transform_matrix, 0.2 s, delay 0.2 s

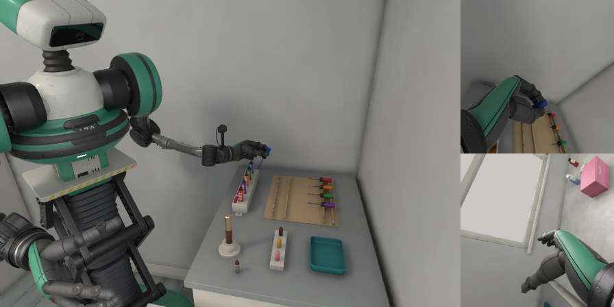R 535 -148 301, 59 79 17, 79 -53 -31, 96, tips 15 -12 123, 21 106 124, 4 106 125, -13 107 122, -28 104 102. L 275 549 148, 78 58 -23, 59 -80 0, 10, tips 15 -33 125, 24 -59 126, 7 -58 126, -10 -43 56, -22 -42 51. Base. Camera 896 -253 610, -65 64 -42, 72 70 -4
right matrix: 0.150 0.794 0.589 0.535 -0.318 -0.525 0.789 -0.148 0.936 -0.305 0.174 0.301; gripper: 0.096; thumb: 0.015 -0.012 0.123; index: 0.021 0.106 0.124; middle: 0.004 0.106 0.125; ring: -0.013 0.107 0.122; little: -0.028 0.104 0.102
left matrix: 0.186 0.594 0.783 0.275 0.134 -0.804 0.579 0.549 0.973 -0.002 -0.229 0.148; gripper: 0.010; thumb: 0.015 -0.033 0.125; index: 0.024 -0.059 0.126; middle: 0.007 -0.058 0.126; ring: -0.010 -0.043 0.056; little: -0.022 -0.042 0.051
base: 0.000 0.000 0.000

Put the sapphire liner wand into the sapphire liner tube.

right matrix: 0.149 0.794 0.590 0.535 -0.318 -0.526 0.789 -0.148 0.936 -0.305 0.174 0.301
left matrix: -0.081 0.539 0.838 0.202 -0.056 -0.842 0.537 0.557 0.995 -0.003 0.098 0.163; gripper: 0.000; thumb: 0.017 -0.052 0.118; index: 0.022 -0.050 0.123; middle: 0.006 -0.050 0.122; little: -0.021 -0.041 0.052
